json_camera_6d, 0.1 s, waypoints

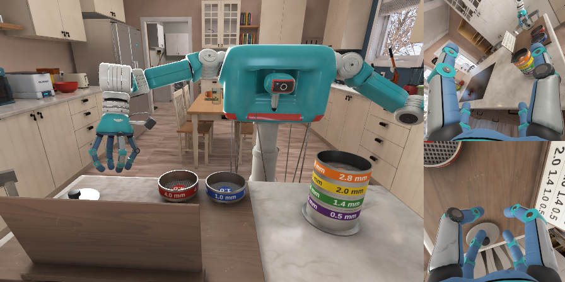R -237 61 535, -2 100 1, -76 -1 -65, 45, tips 0 -30 123, 29 0 123, 0 29 123, -29 0 123. L 635 -156 525, -91 22 -35, -40 -29 87, 126, tips 0 73 123, 73 0 123, 0 -73 123, -73 0 123. Base. Camera 375, 0 -94 -35
{"right": {"position": [-0.237, 0.061, 0.535], "rotation": [0.653, 0.019, -0.757, -0.757, -0.010, -0.653], "gripper": 0.045, "thumb": [0.000, -0.030, 0.123], "index": [0.029, 0.000, 0.123], "middle": [0.000, 0.029, 0.123], "ring": [-0.029, 0.000, 0.123]}, "left": {"position": [0.635, -0.156, 0.525], "rotation": [-0.088, -0.931, -0.354, -0.403, -0.291, 0.868], "gripper": 0.126, "thumb": [0.000, 0.073, 0.123], "index": [0.073, 0.000, 0.123], "middle": [0.000, -0.073, 0.123], "ring": [-0.073, 0.000, 0.123]}, "base": [0.000, 0.000, 0.000]}

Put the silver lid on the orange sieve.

{"right": {"position": [-0.290, 0.073, 0.543], "rotation": [0.637, 0.027, -0.771, -0.770, -0.026, -0.637], "gripper": 0.045, "thumb": [0.000, -0.029, 0.123], "index": [0.029, 0.000, 0.123], "middle": [0.000, 0.029, 0.123], "ring": [-0.029, 0.000, 0.124]}, "left": {"position": [0.635, -0.156, 0.525], "rotation": [-0.088, -0.931, -0.353, -0.403, -0.291, 0.868], "gripper": 0.126, "thumb": [0.000, 0.073, 0.123], "index": [0.073, 0.000, 0.123], "middle": [0.000, -0.073, 0.123], "ring": [-0.073, 0.000, 0.123]}, "base": [0.001, 0.000, 0.001]}
